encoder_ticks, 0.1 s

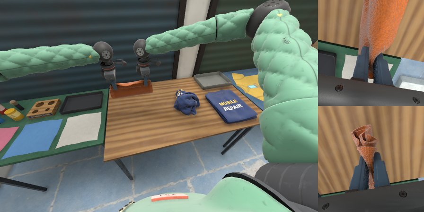R joints 108 34 -114 105 101 -74 -24, 759 -87 1080, 0 0 -100, -100 0 0, 10. L joints 96 38 -98 106 -87 85 -22, 758 102 1083, 0 0 -100, -100 0 0, 9. Torso joints 746. Base. Head -14 46. Camera 145 -18 1506, 67 -17 -72, -25 -97 0
3280,2433,757,3243,3201,1212,1781,10,3146,2478,934,3251,1059,3012,1792,9,746,0,0,2048,1886,2568

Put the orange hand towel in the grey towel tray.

3280,2433,757,3242,3203,1211,1779,5,3146,2477,934,3250,1061,3013,1792,0,746,5,-32,2048,1885,2568
